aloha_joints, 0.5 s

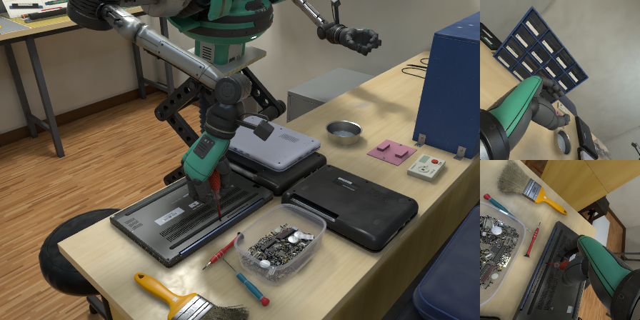R joints 31 100 -45 105 -101 82 -58, 336 -532 83, -1 31 -95, -35 -89 -28, 10, tips 15 32 124, 24 58 125, 5 56 125, -10 44 56, -22 42 50. L joints -66 59 31 137 41 22 95, 363 212 207, 37 -93 -2, -93 -36 -3, 42, tips 15 -18 124, 23 -75 126, 6 -75 125, -10 -40 66, -21 -39 60. Torso joints 228. Base. Camera 765 -1092 584, -47 72 -51, 84 54 -2
[-1.152, 1.021, 0.544, 2.400, 0.713, 0.386, 1.657, 0.44, 0.015, -0.018, 0.124, 0.023, -0.075, 0.126, 0.006, -0.075, 0.125, -0.010, -0.040, 0.066, -0.021, -0.039, 0.060, 0.538, 1.745, -0.789, 1.841, -1.770, 1.434, -1.020, 0.10, 0.015, 0.032, 0.124, 0.024, 0.058, 0.125, 0.005, 0.056, 0.125, -0.010, 0.044, 0.056, -0.022, 0.042, 0.050, 0.228, 0.000, 0.000, 0.000]

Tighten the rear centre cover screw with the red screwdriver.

[-1.150, 1.021, 0.542, 2.401, 0.715, 0.383, 1.655, 0.44, 0.015, -0.018, 0.125, 0.023, -0.075, 0.126, 0.006, -0.075, 0.125, -0.010, -0.041, 0.066, -0.021, -0.039, 0.060, 0.542, 1.691, -0.766, 1.773, -1.680, 1.535, -0.715, 0.01, 0.016, 0.048, 0.119, 0.022, 0.049, 0.122, 0.005, 0.051, 0.123, -0.010, 0.044, 0.056, -0.021, 0.042, 0.050, 0.228, 0.000, 0.000, 0.000]
